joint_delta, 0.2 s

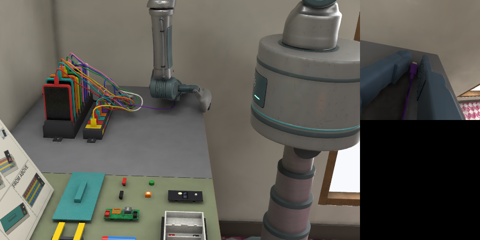R joints 12 81 102 -85 71 -2, 377 -315 19, -29 -90 -32, -96 28 9, 17. Torso joints 325. Base. Camera 444 1160 539, -4 -91 -40, -100 2 4

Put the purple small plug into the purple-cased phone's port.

R500501498502498494483 B500500500
